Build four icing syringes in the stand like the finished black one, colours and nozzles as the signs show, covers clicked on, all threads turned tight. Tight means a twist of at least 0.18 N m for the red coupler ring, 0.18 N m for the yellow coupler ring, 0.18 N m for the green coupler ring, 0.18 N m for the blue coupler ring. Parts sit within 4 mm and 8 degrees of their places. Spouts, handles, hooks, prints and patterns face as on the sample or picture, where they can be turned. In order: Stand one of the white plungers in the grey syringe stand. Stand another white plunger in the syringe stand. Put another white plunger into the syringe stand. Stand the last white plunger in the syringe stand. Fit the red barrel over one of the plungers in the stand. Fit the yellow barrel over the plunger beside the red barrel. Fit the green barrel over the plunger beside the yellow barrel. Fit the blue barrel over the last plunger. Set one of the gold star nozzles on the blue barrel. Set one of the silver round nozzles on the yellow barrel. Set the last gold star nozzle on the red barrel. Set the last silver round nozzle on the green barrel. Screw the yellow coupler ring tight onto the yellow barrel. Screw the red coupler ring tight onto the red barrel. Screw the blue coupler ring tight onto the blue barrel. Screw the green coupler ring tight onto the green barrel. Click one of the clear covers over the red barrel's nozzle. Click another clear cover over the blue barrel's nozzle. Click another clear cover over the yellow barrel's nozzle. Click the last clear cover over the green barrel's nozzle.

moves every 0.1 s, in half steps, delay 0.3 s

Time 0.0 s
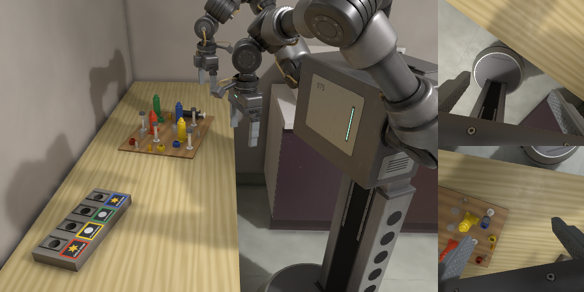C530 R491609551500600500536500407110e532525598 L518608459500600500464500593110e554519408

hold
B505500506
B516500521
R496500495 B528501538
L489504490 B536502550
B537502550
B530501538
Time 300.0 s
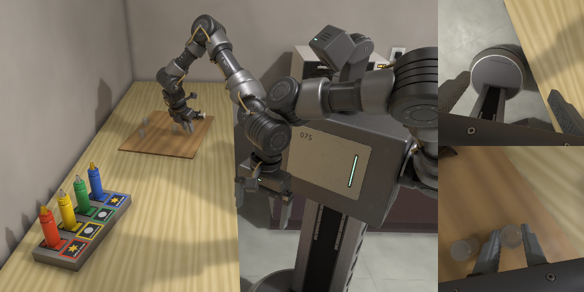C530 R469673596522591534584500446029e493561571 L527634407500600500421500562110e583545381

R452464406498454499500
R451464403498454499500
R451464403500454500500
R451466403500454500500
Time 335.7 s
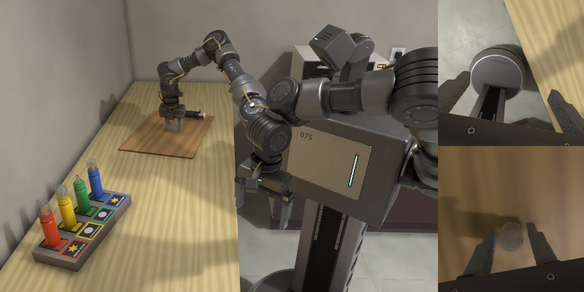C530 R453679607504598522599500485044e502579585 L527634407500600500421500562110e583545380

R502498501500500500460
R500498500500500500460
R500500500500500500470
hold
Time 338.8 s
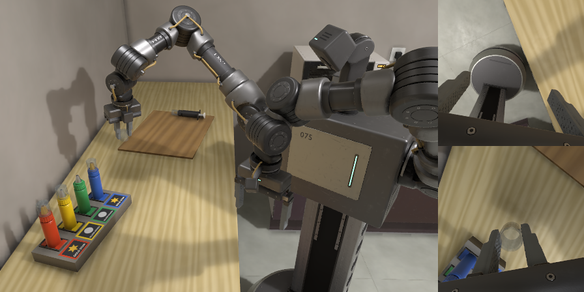C530 R419639515486598517578500562029e473552544 L527634407500600500421500562110e583545380

R463466398497474501500e482490417
R462478395497474501500e473508421
R460492394499474502500e470516419
R461508397500474500500e467522420
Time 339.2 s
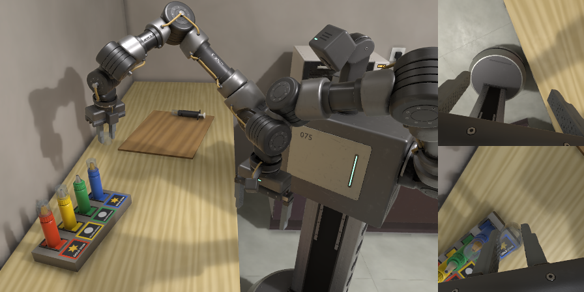C530 R411631493483597515565499576029e468547525 L527634407500600500421500562110e583545380

R464518403500474500500e465532428
R472524423499480502500e471532442
R480526443499486502500e482524457
R487520464497490501500e488516471
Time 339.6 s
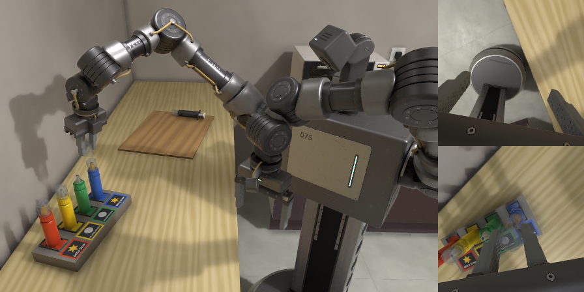C530 R403630471481598511550499587029e463550507 L527634407500600500421500562110e583545381

R492512480500494500500e489514486
R496504491
hold
hold
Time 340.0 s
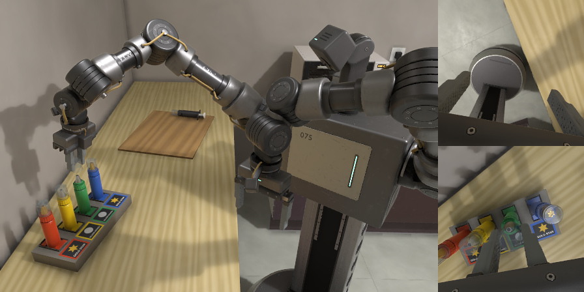C530 R399635460480598509541500591029e458555497 L527634407500600500421500562110e583545380

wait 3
R503504499
R503510499
R503520499
R500526500
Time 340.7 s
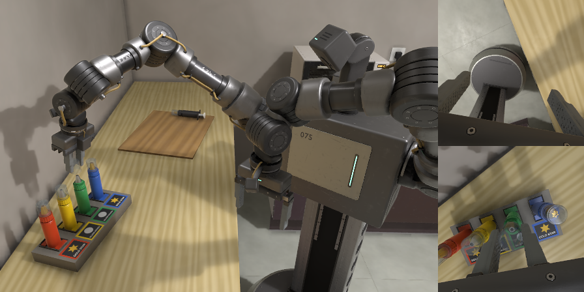C530 R398636460480598509540500591029e457556496 L527634407500600500421500562110e583545380

R500532500
R500532500
R500528500
R500522500
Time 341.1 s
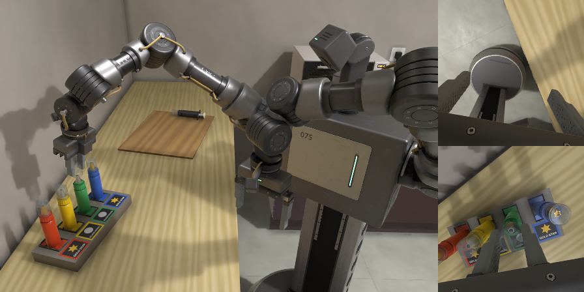C530 R399639460480597510540499591029e456558496 L527634407500600500421500562110e583545380

R503514499
hold
hold
hold
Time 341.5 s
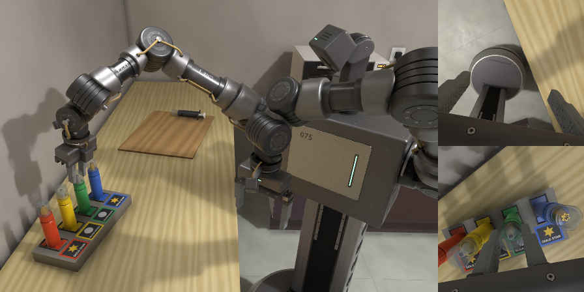C530 R399645459480597509540499591029e454560497 L527634407500600500421500562110e583545380

R499514502
R499520502
R500526500
R500530500499500497500
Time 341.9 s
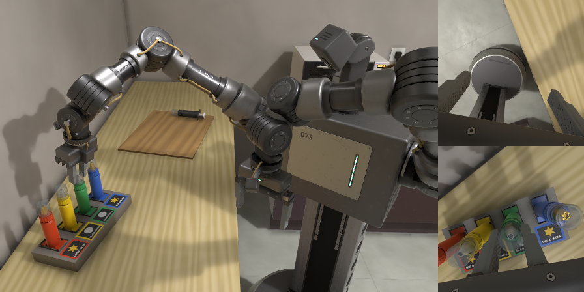C530 R399645459479597509540500591029e454560497 L527634407500600500421500562110e583545380

R499532502
hold
hold
R499518502
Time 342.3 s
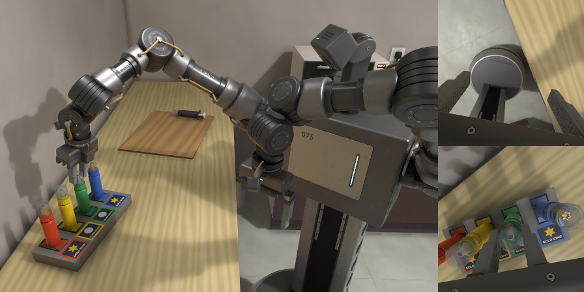C530 R399645459478597509541500591029e454561497 L527634407500600500421500562110e583545380

R499504502500500496515
R497502501
hold
hold
hold
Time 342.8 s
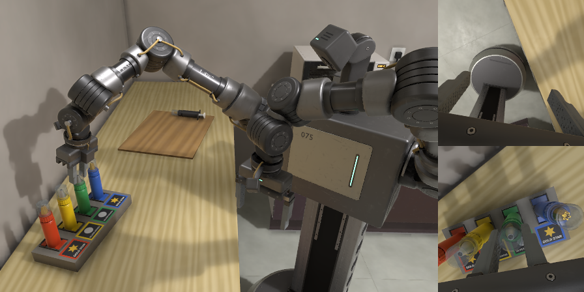C530 R399645459479597509541500591029e454560497 L527634407500600500421500562110e583545380

R502498501
hold
hold
hold
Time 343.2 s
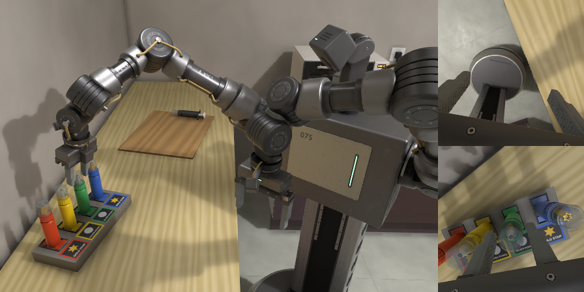C530 R399646459480598509540500591044e454560497 L527634407500600500421500562110e583545380

hold
hold
R500478500
R500456500
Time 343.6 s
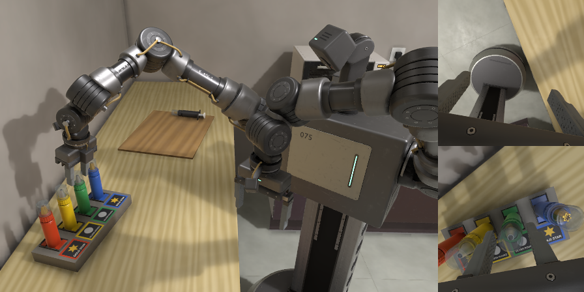C530 R399646459480598509541500591044e454560497 L527634407500600500421500562110e583545380

R506430501
R520416506
R549428514
R579452525
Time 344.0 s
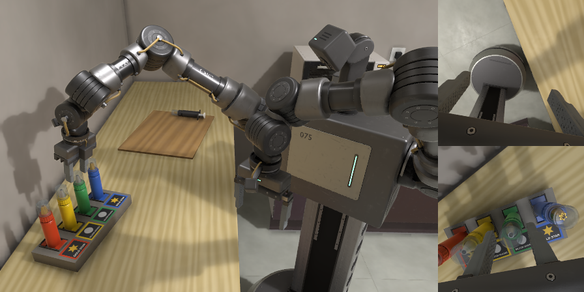C530 R398641460480598509541500591044e455558497 L526634407500600500421500562110e583545380

R594470532
R592478531
R579484525500500500500
R562490519
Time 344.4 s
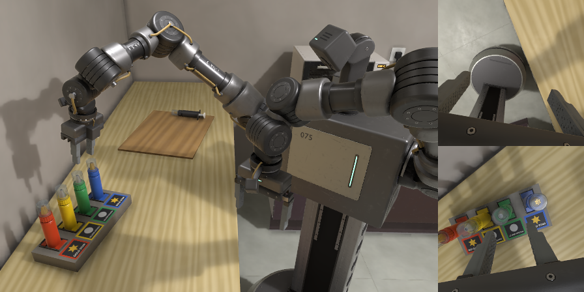C530 R408627462480598509541500591044e462549503 L527634407500600500421500562110e583545380

R541494512
R523496507
R512498504
hold
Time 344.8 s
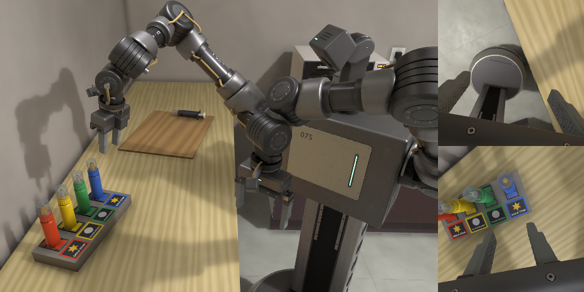C530 R424624468479597509540501591044e468545516 L527634407500600500421500562110e583545380

hold
hold
hold
hold
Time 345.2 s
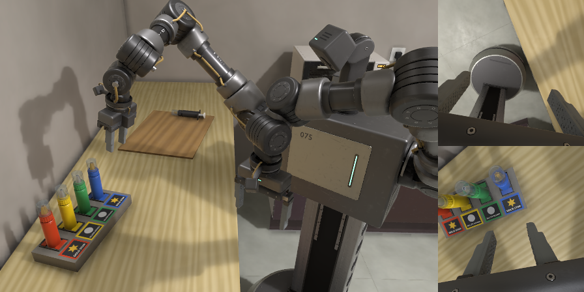C530 R427623469480598509540500591044e469545518 L527634407500600500421500562110e583545380

hold
R500500500
hold
hold
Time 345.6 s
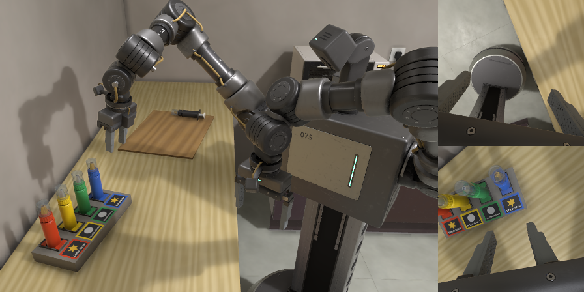C530 R427623469480598509541500591044e469545517 L527634407500600500421500562110e583545380

hold
hold
hold
hold
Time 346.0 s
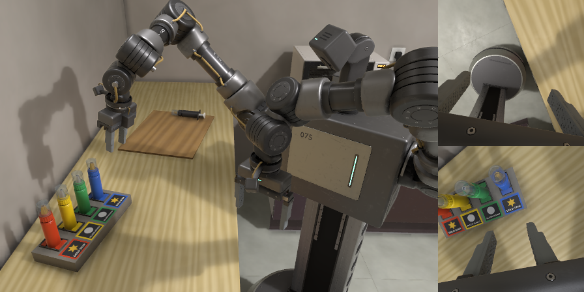C530 R427623469480598509541500591044e469545517 L527634407500600500421500562110e583545380

done
